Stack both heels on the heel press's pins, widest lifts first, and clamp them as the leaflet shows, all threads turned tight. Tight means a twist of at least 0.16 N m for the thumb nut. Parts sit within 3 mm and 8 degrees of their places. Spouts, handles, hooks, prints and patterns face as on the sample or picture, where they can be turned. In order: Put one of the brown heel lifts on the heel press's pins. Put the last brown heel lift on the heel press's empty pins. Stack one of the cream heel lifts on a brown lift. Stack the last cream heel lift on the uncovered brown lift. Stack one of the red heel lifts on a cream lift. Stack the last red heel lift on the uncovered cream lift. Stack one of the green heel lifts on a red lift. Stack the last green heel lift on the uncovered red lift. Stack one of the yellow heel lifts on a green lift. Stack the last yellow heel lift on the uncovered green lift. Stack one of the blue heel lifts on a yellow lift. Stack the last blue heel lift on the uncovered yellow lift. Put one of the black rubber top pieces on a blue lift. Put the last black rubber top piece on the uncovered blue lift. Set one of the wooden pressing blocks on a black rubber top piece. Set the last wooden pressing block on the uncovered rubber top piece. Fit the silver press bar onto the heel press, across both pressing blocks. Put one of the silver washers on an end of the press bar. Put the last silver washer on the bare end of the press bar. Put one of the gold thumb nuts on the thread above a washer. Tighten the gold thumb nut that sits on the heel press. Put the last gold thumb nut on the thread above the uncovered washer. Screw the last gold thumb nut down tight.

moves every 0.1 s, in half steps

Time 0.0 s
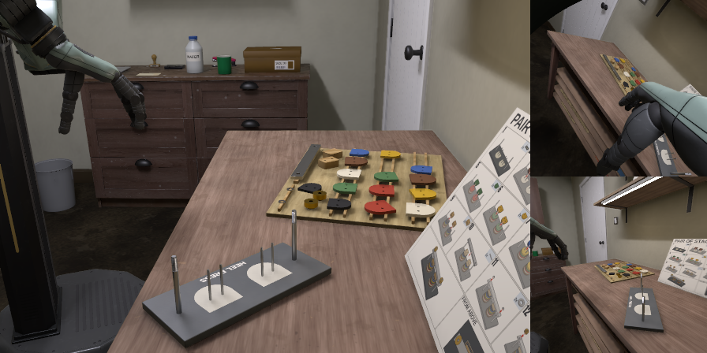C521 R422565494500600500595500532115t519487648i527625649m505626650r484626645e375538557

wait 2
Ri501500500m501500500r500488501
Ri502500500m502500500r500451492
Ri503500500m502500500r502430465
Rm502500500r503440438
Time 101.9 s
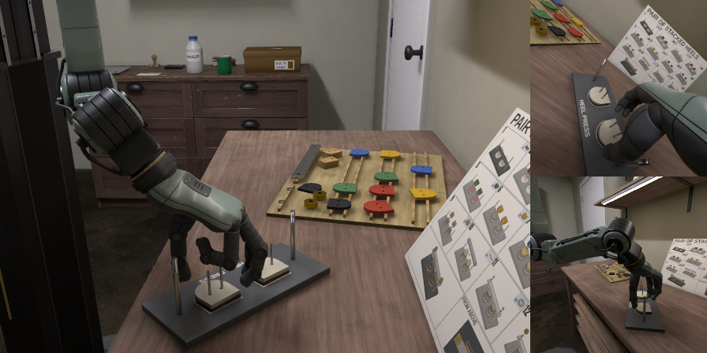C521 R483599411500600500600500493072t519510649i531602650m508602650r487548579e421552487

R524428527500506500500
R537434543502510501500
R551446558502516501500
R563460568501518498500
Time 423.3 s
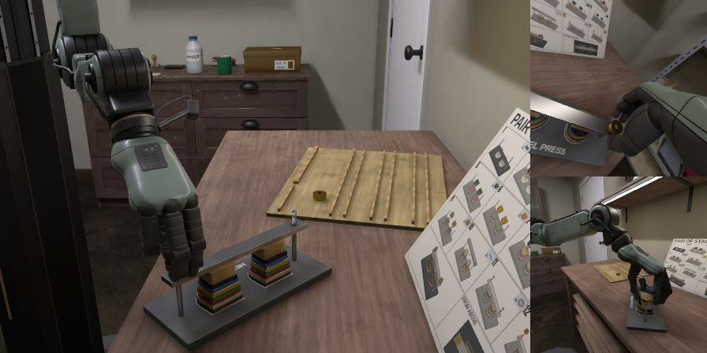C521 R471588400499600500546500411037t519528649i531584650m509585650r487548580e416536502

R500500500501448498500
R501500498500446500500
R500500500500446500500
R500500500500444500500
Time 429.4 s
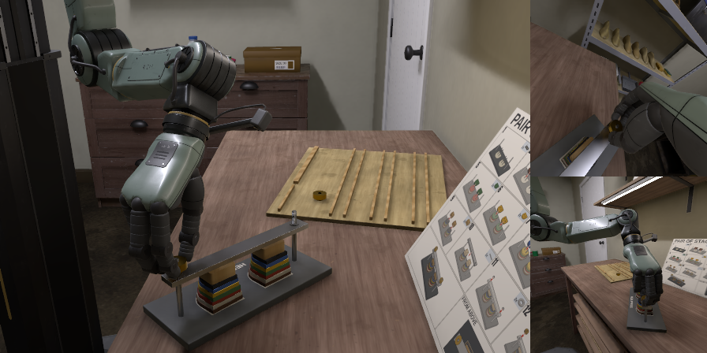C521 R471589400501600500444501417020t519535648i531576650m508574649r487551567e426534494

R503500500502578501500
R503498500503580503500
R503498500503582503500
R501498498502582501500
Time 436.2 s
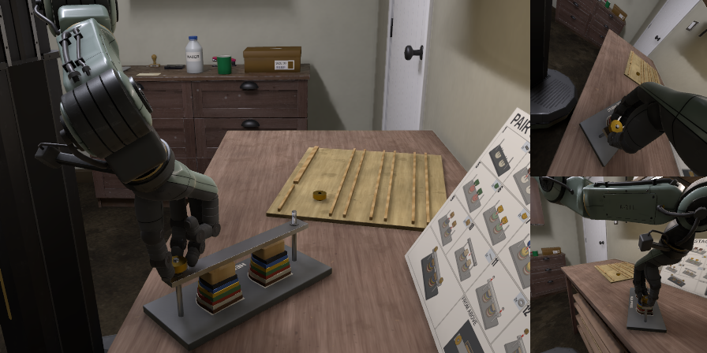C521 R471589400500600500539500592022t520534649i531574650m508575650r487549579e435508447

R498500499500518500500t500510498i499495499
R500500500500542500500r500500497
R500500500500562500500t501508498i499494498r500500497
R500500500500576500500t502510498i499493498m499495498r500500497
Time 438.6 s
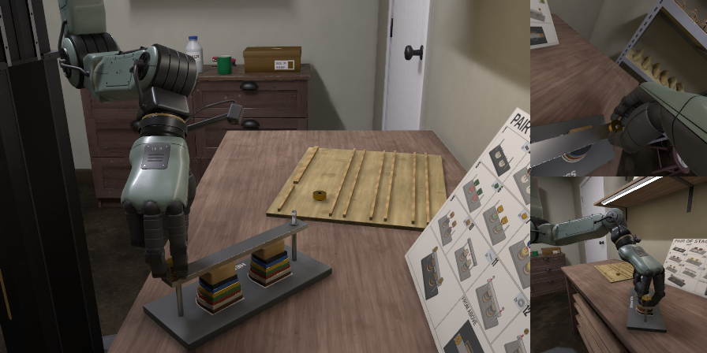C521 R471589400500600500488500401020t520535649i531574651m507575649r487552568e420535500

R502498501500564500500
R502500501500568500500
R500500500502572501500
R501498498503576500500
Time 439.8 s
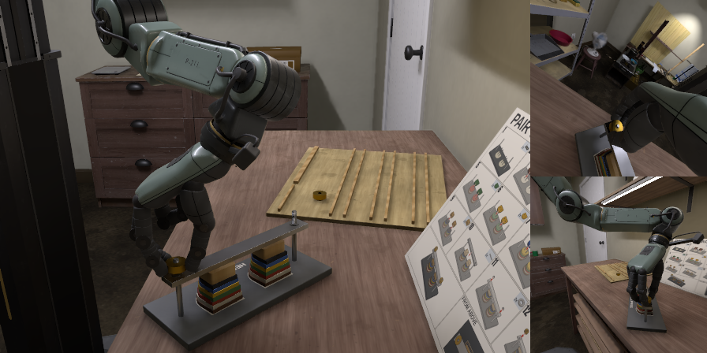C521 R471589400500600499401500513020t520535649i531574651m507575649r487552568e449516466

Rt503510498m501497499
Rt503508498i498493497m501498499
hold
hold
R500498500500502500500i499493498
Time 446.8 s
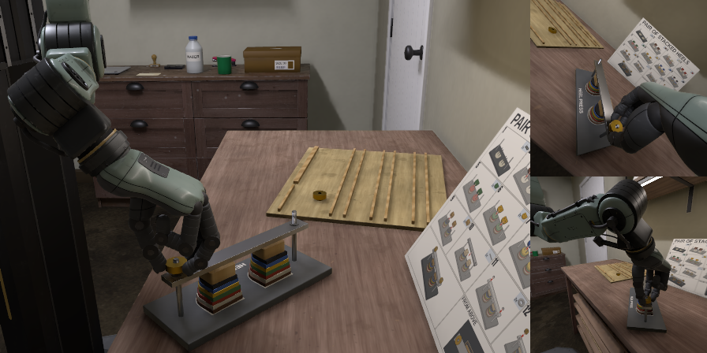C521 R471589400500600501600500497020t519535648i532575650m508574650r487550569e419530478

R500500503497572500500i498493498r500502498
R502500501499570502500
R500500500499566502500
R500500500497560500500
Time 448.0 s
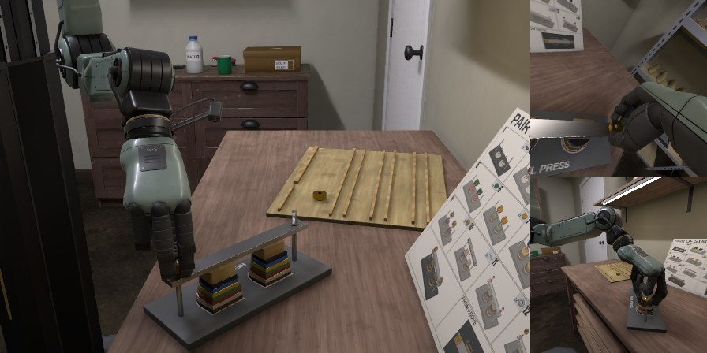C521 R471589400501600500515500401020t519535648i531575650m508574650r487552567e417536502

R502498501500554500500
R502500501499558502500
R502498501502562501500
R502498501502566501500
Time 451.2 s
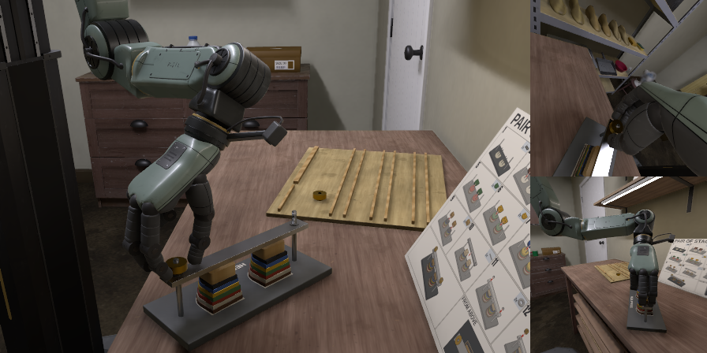C521 R472589400500600501424501435032t519529649i531581650m507580650r487552568e434530487

R497500500497422500500i500503500m501505500r500497509
R497502500498426499500r500499507
R499502502498432499500t500501500m500499500r500500505
R500500500498436499500
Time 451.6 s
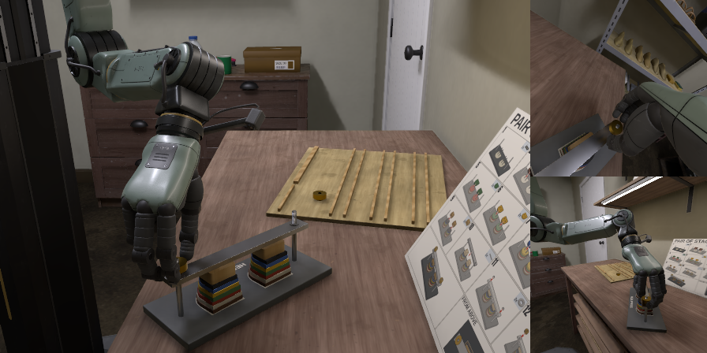C521 R471589400499600500472500404038t519528649i531584650m508585650r487549578e423535498

R500500500498444499500
R499502502498454499500
R500502500501468498500
R498500499
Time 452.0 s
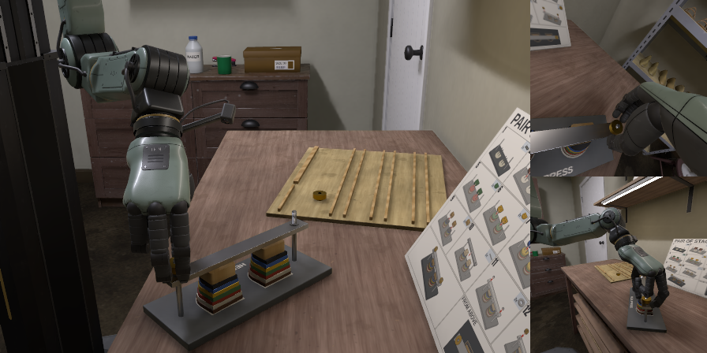C521 R471589400500600500508500400037t519528649i531584650m508585650r487549579e418536502

R498500499498498499500
R500500500
hold
hold
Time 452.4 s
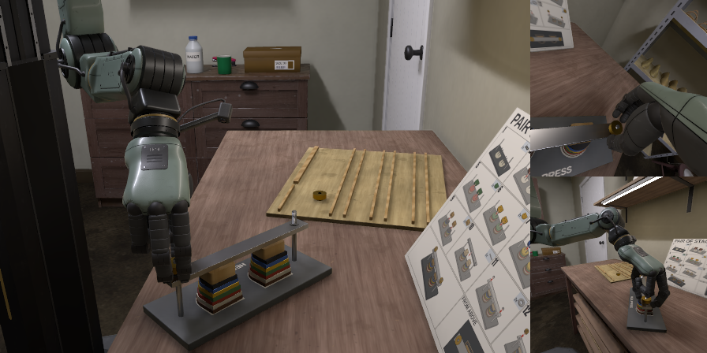C521 R471589400500600499509499400037t519528649i531584650m508585650r487549579e417536502

hold
R499502502
hold
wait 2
Rt500503500i500495500m500497500
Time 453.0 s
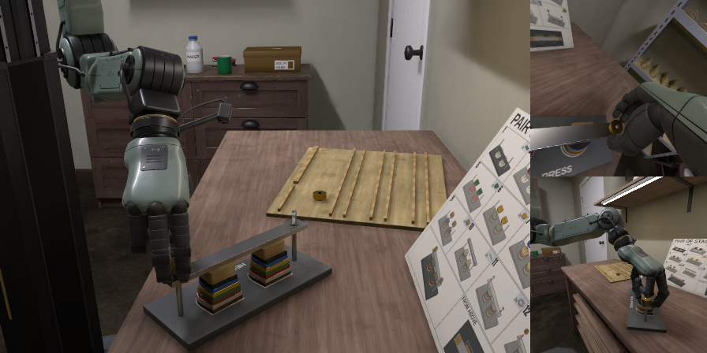C521 R471589400500600499509499400037t519528649i531584650m508585650r487549579e417536502

Rt500505500i500493500m500495500
Rt500505500i500493500m500495500
Rt500505500i500493500m500495500
Rt500504500i500493500m500495500
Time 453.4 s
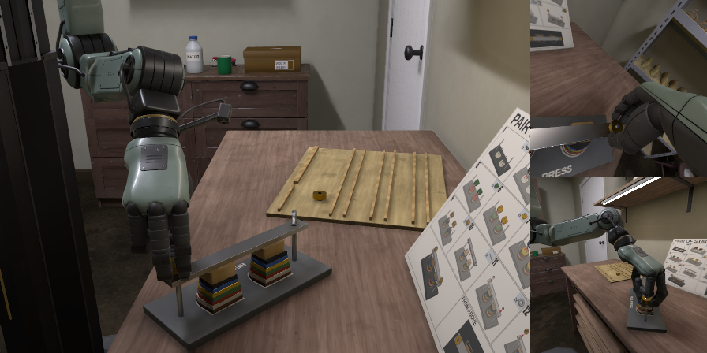C521 R471589400500600499509499400025t520533649i531577651m508579650r487549579e417536502

Rt500504500i500498499m500495500
Rt500499500m500495500
Rt500505499i499494498m500498499
Rt501515496i498488498m500494497r500500498
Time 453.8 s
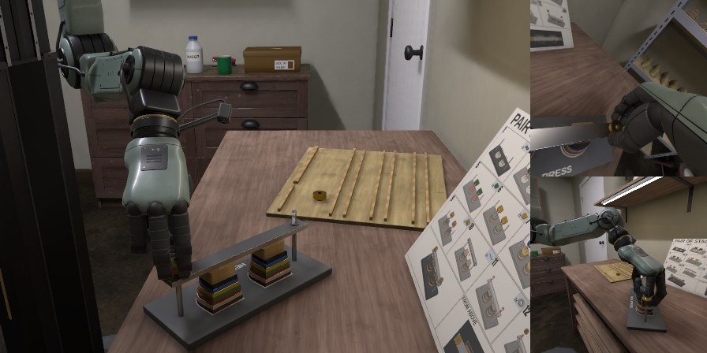C521 R471589400500600499509499400022t519534649i531575650m508575650r487549579e417536502

Rt502522494i498486497m499491496r500500496
R500500503502510501500
R499500502502532501500t502521494i498487496r500500496
R500500500500550500500t503521493i497486495m500491496r500500497
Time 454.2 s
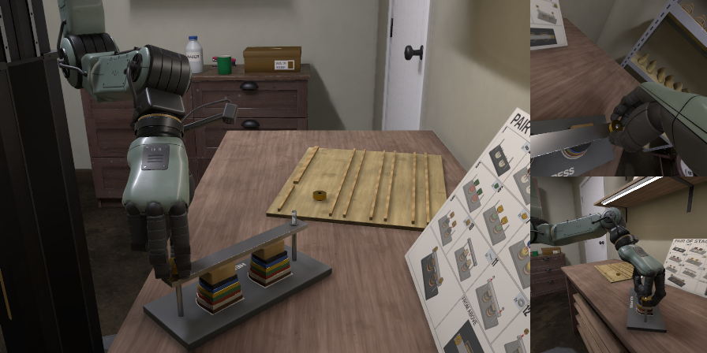C521 R471589400500600500497500400019t518536649i532573651m507574650r487549575e419536501

R499500502500556500500t505524492i497485495m500489496r500500497
R499500502500558500500t508527491i496485495m500488495r500501497
R497500500502560501500t511528490i496484494m499486494r500501497
R497500500502560501500r500501497
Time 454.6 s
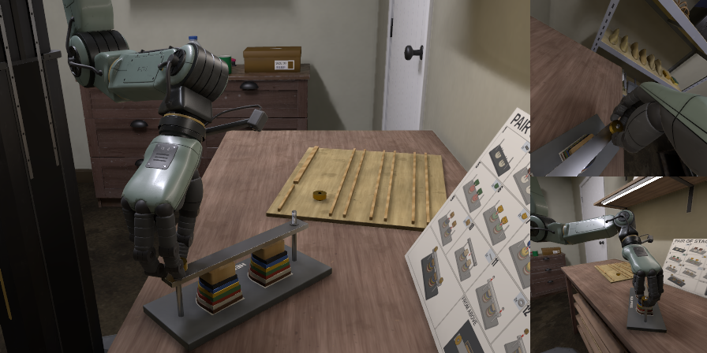C521 R471589400500600500455500411017t512537648i532573651m508575650r487549571e425534495

R500498500502560501500t514527491r500501497
R503498500502560501500t516527491i496482494m500490496
R501498498500560500500
R501498498500560500500t518527491i496482493r500501499
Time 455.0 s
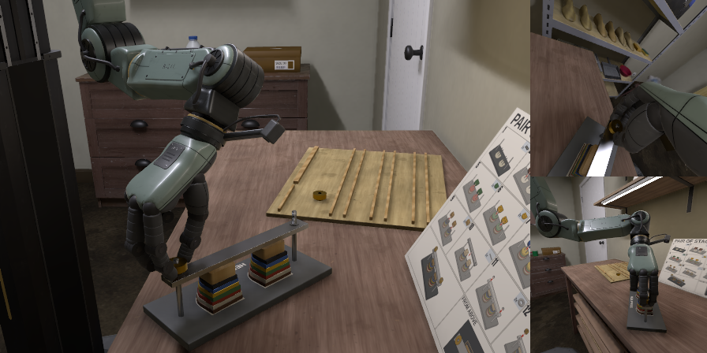C521 R471589400500600499420500440016t510538647i533573651m507573649r487550568e435530486

R500498500503560500500t520528490
R497500503503556500500
R496500505502546501500t516528490i495485494m500486494
R496498505502534501500
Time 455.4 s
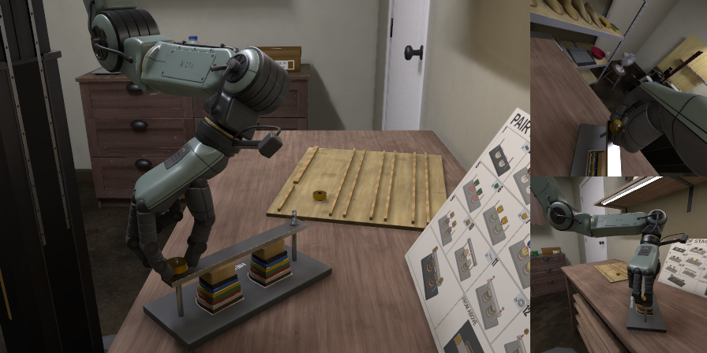C521 R471589400499600500403499475017t514537648i533572650m508575650r487551567e443524476

R500498500501518498500
Rt517528490i495480493m500492496
hold
hold
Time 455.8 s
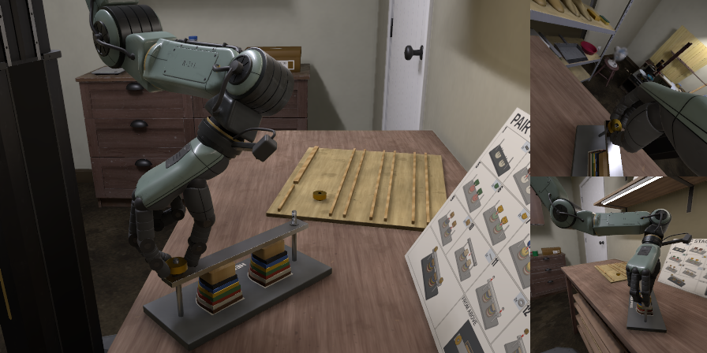C521 R471589401500600500402500483016t515537648i533574651m508571648r487551567e445522474

R501500496500496500500t510516496i497489496m500495498
R501500496500490500500t501502500i500499500m500499500
R501500496500472497500t500499500i500501500m500501500
R501500496500454497500
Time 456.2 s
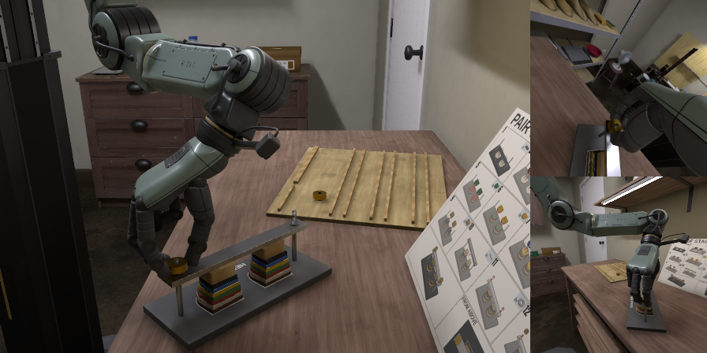C521 R471589400499600500403499476018t515536649i533575651m508572649r487551567e443524477

R501500496498438499500t500500499i500501500m500501500
R503500497498428499500t500499500m500501500
R501500498500424500500t500496499i500504499m500504499
R501500498500428500500t502493500i500510499m500510500r500498505
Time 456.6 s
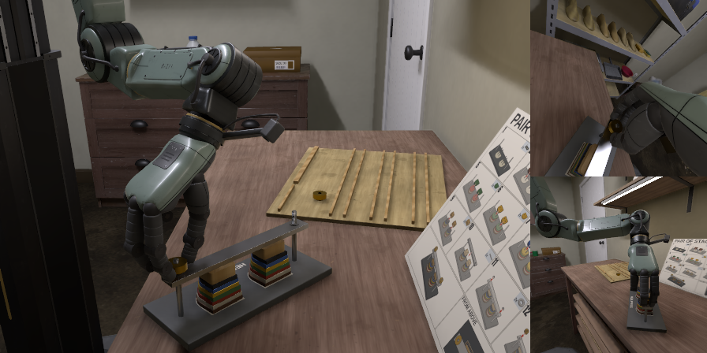C521 R471589400500600501431500428023t515533648i533577651m507575649r487551567e432531489

R500500500498442499500t503493500i498509499m501513500r500497508
R500500503498460499500t504496501i498505500m501509501r500497508
R499500502498480499500t503499501m501502501r500499507
R500500500498494499500i499499500m500498501
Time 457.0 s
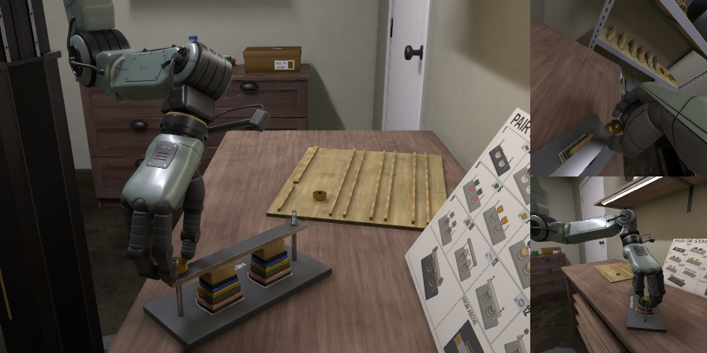C521 R471589400500600500457500410040t519527649i531585650m508586649r487548576e425534496

Rt501501500r500501503
hold
Rt500503500i500497500m500498500r500500501
Rt500505500i500494500m500495500
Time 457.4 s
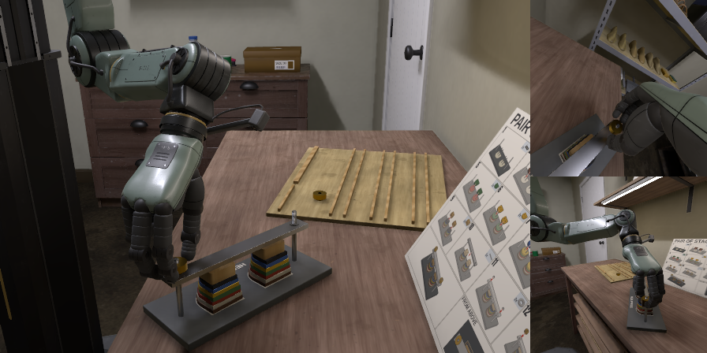C521 R471589400500600500458500409035t519529649i531583650m508583650r487549580e425534496

Rt500505500i500494500m500495500
Rt500505500i500494500m500495500
Rt500505500i500494500m500495500
Rt500505500i500494500m500495500
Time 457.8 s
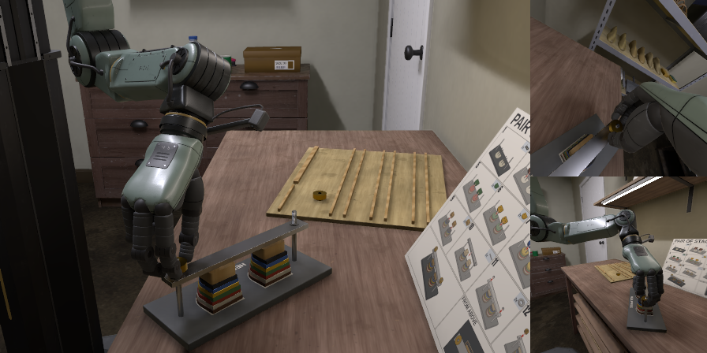C521 R471589400500600500458500409023t520534649i531576651m508577650r487548580e425534496

Rt500499500i500499500m500495500
Rt500506498i499496498m500497498
Rt501517495i498491497m499493497r500500497
Rt502526492i498487496m499490495r500500496
R500500500500504500500
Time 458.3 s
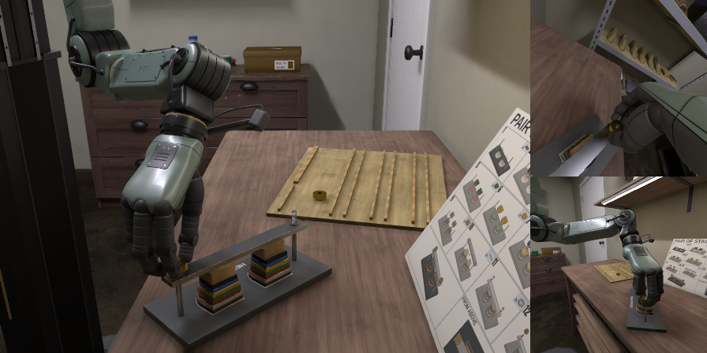C521 R471589400500600500457500410020t520536649i531574650m508576650r487548577e425534496

R499500502500524500500t502525492i498487496m500489495r500500496
R499500502500544500500
R500500500502552501500t503525492i498487496m500488495r500500497
R499500502502552501500t506527490i498487495m499486494r500501497
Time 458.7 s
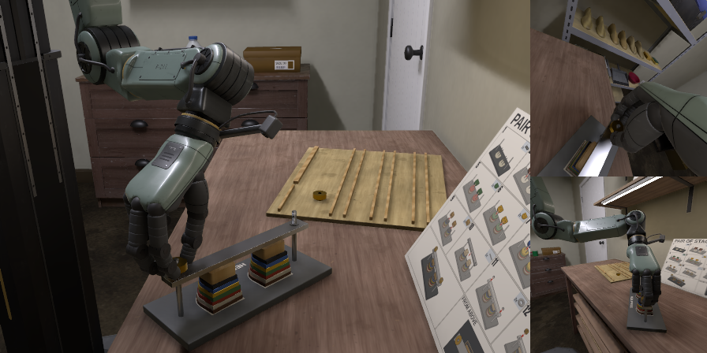C521 R472589400500600500431500428018t515537648i531572650m509577650r487548573e431532490

R497500503502552501500t508527491m499485494r500501497
R497500503502552501500t510526491i497488496r500501497
R496500502502554501500r500501497
R495500503502554501500t513526491
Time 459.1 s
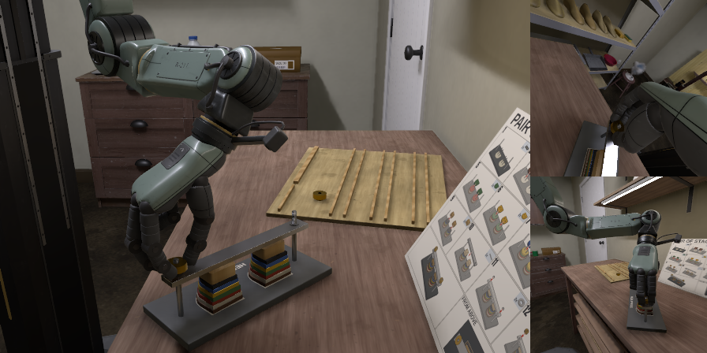C521 R472589399500600499408500461016t511538647i532570649m508577650r487550569e440527481

R495500506503548500500
R493498508503538500500t518526491m499484493r499502499
R495500509502524501500
Rt519527491i497487495
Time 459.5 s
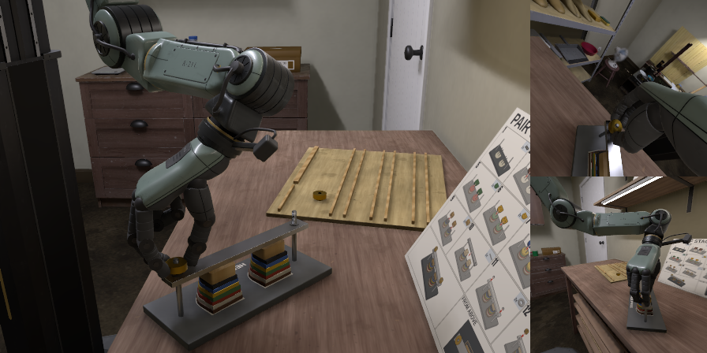C521 R471589401499600500402499482016t514538648i532574650m508572648r486552568e445522475

Rm499490496
Ri496483494m499492497
hold
hold
Rt517527490m500493497
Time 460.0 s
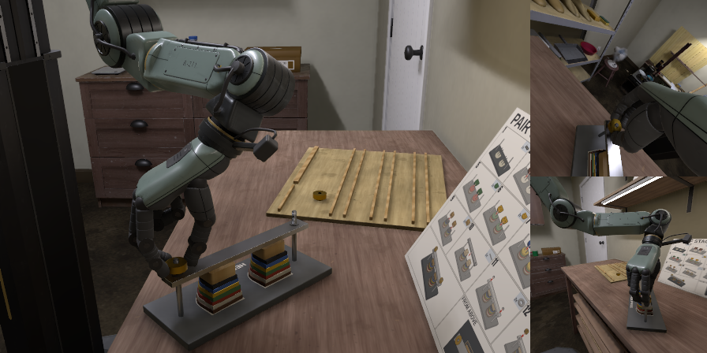C521 R471589401499600500402499482016t514538648i532575650m507571648r486552568e445522474

hold
Rt518527490i495482493
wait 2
Rt510514496i498490497m500497498
Rt500501500i501500500m500499500
Rt500499500m500501500
Ri500501500
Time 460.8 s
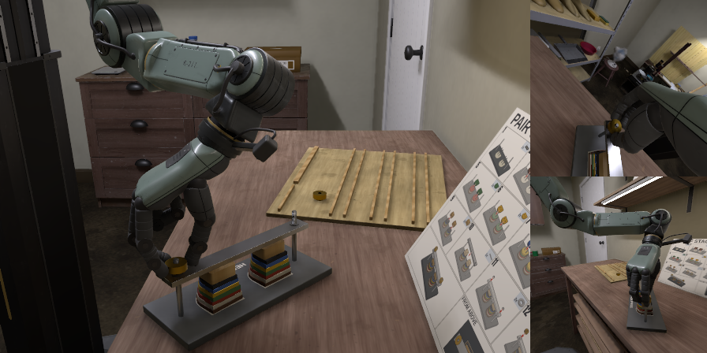C521 R471589401499600500401499483019t513536648i533576651m507572648r486552568e445522474

Rt502500500i500501500m500501500
Rt502500500i500501500m500502500
Rt502496500i500505500m500506500r500500501
Rt505491500i499508499m500512500r500498505
Rt507487500i499510499m501517501r500499506
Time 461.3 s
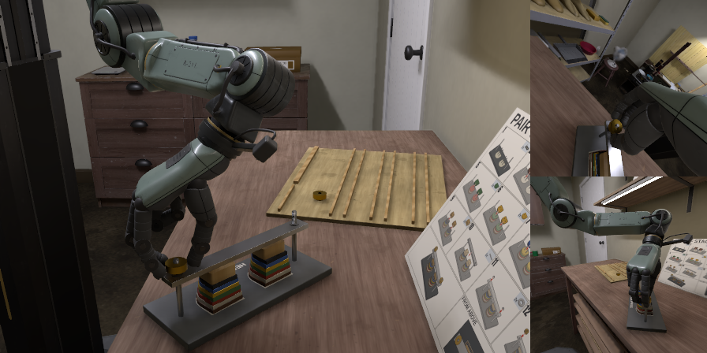C521 R471589400499600500401499483029t515531648i532581650m507579648r486551569e445522474

Rt504492501i499507500m501510502r500499506
R500498500t502497500m501503501r501499506
Rt500501500r501498505
Rt500501500m500499500r501498504
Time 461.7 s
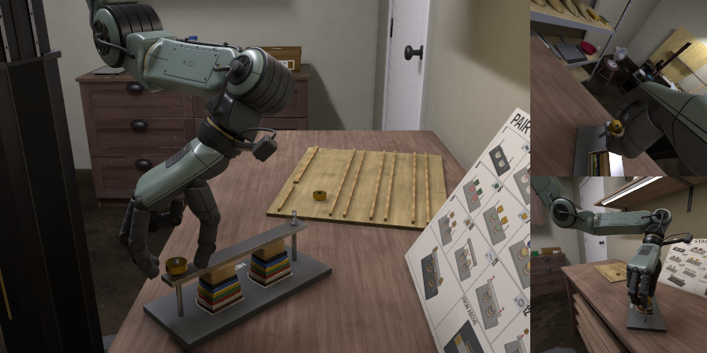C521 R471589400499600500401499483045t519524648i531588650m508588650r487549577e445522474

hold
hold
R500488500t500503500i499496500m500497500r500500501
R502474501500498497500t500502500i499497500m500499500
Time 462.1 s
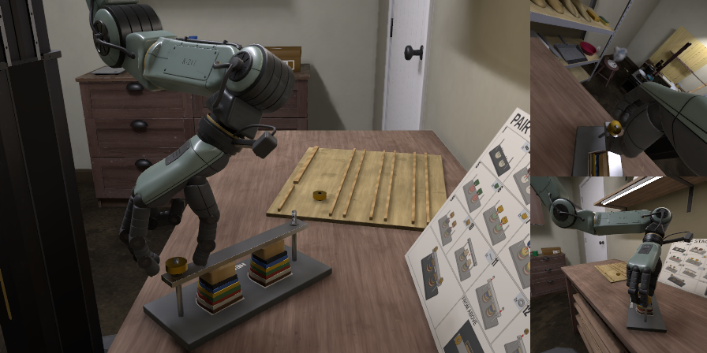C521 R471587400500600500402500483042t519525648i531586650m508586650r487548579e445522474

R503468508501492498500t501511499i499494499m500495499r500500498
R505468515500488500500t500501500i500498500m500498500r499500500
R511474521499480502500t500503500i500497500m500498500
R516482524500474500500t500509498i500494499m500494499r500501498
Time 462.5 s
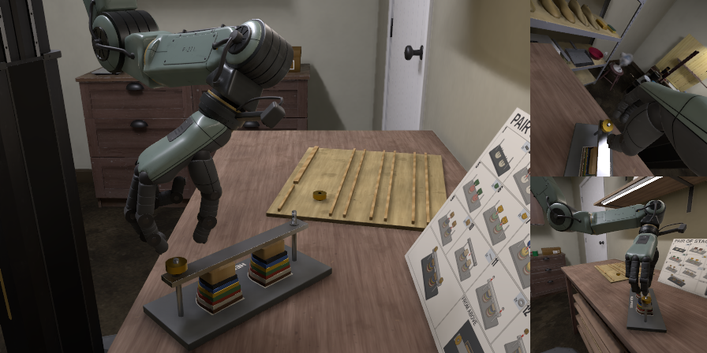C521 R473581404500600500404500470034t520530648i530582650m508584650r486548579e443525479

R519488530500468500500t500499500i500501500m500499500r500500501
R519490533500464500500
R519492536500462500500m500503501
R519496536500462500500
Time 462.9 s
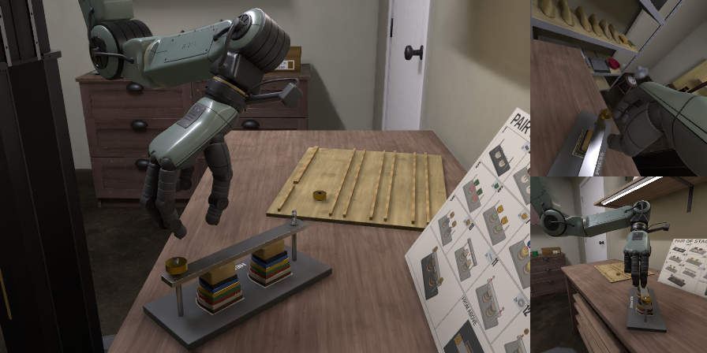C521 R477579411500600500416500445035t520529648i530583650m508583650r486548580e438529488

R521500537500464500500
R522500535500464500500
R521500534500462500500
R519502536500462500500
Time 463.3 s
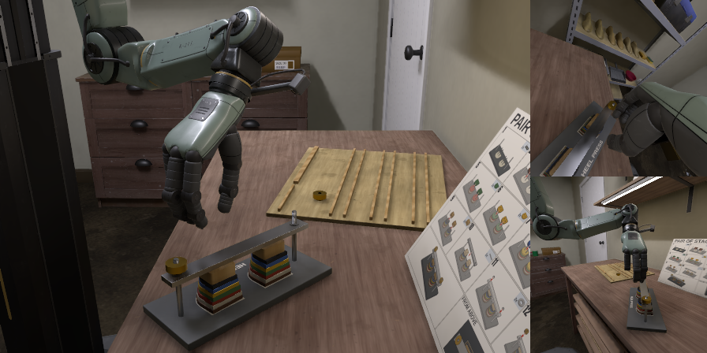C521 R482579419500600500436500423035t520529648i530583650m508583650r486548580e432533497

R519504536500462500500
R519504536501464498500
R521504537501464498500
R522506535500462500500
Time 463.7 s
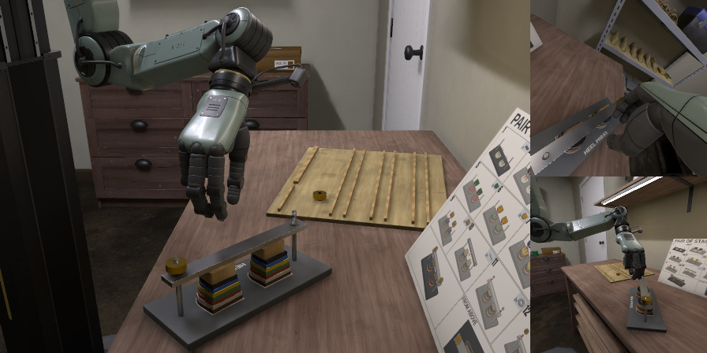C521 R487580427500600500461500408035t520529648i530583650m508583650r486548580e425535503

R521506534500462500500
R519504536501464498500
R519506536501462498500
R521506534498462499500
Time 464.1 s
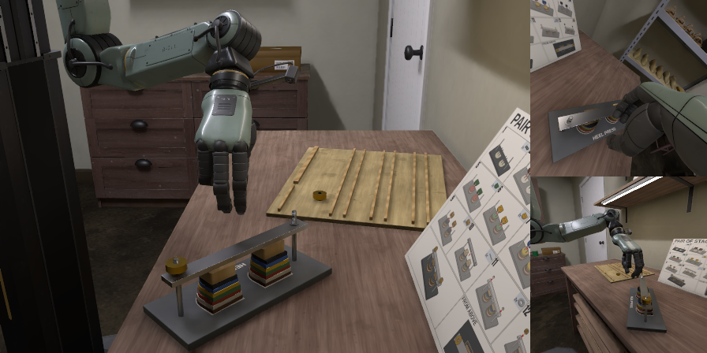C521 R491581435499600500489500401035t520529648i530583650m508583650r486548580e418536509

R522506535500464497500
R519506536501464498500
R519506536500462500500
R521506534500462500500
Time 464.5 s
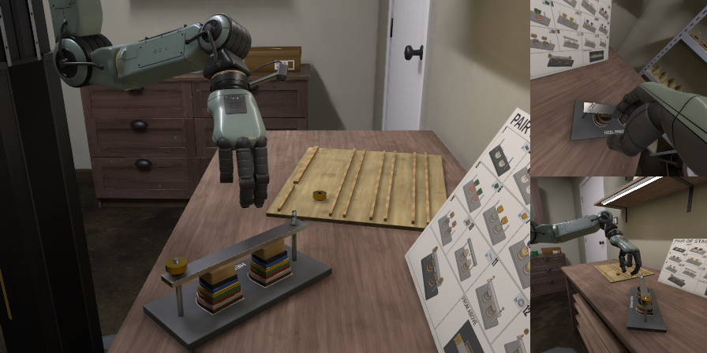C521 R496582443499600499519499402035t520529648i530583650m508583650r486548580e412537513

R519506536501464498500
R519506536501464498500
R519506536501462498500
R521506534501462498500
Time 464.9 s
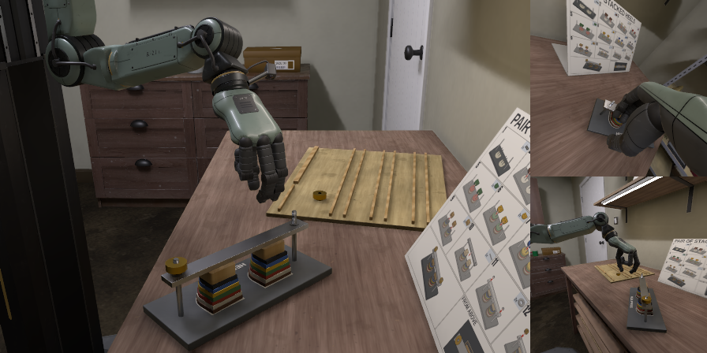C521 R500583451500600500546500411035t520529648i530583650m508583650r486548580e407537515

R521506534500462500500
R521506534500462500500
R519506536501464498500
R519506536501464498500
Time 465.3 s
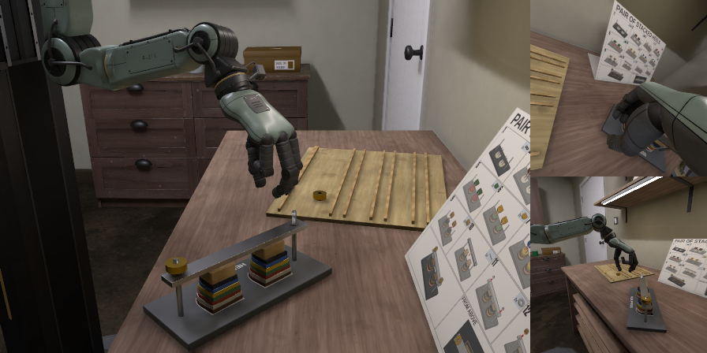C521 R505585459500600500570500428035t520529648i530583650m508583650r486548580e405537517

R521506534501462498500
R521506534501462498500
R519506536500464500500
R519506536500464500500
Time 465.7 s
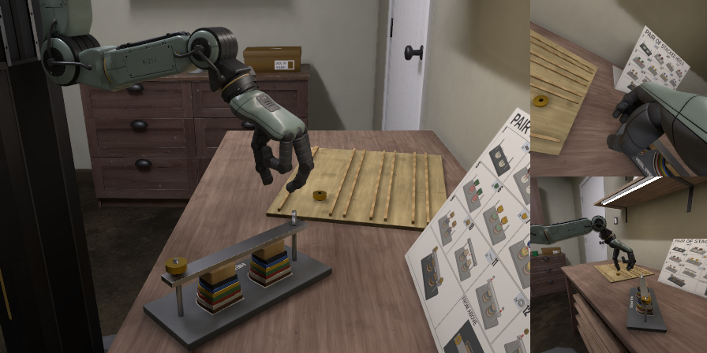C521 R509586466500600499586500448035t520529648i530583650m508583650r486548580e404537517

R522506535503462500500
R521506534503462500500
R521506534501464498500
R521506534501464498500
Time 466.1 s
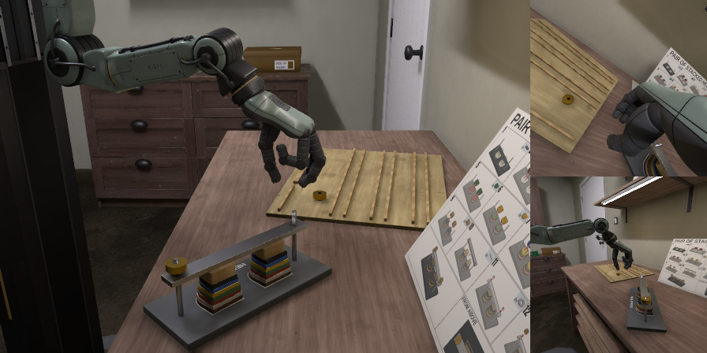C521 R514588475500600499598500479035t520529648i530583650m508583650r486548580e406537516

R519506536502462501500
R519508536502462501500
R521508534501462498500
R521506534501464498500
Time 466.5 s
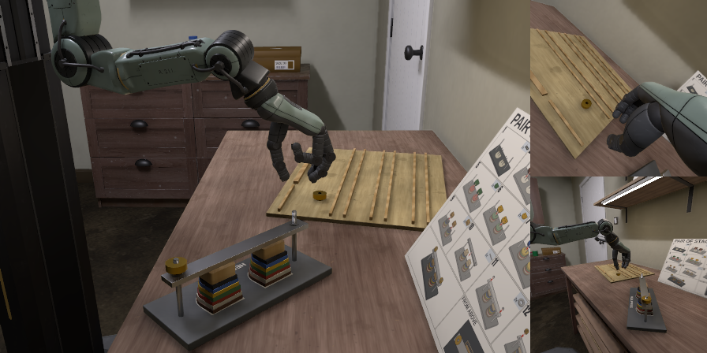C521 R518589483500600499600500508035t520529648i530583650m508583650r486548580e411537513

R521508534502464501500
R522508535502462501500
R521510537501462498500
R521510534501464498500
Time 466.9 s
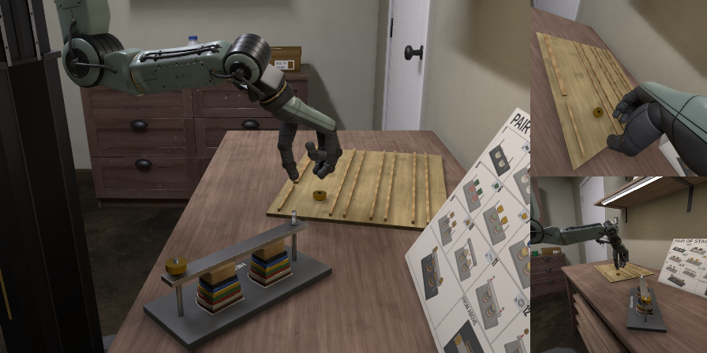C521 R523591491500600500593500537035t520529648i530583650m508583650r486548580e417537511

R521512534502464501500
R519512536502462501500
R521514534501464498500
R519516533501466498500
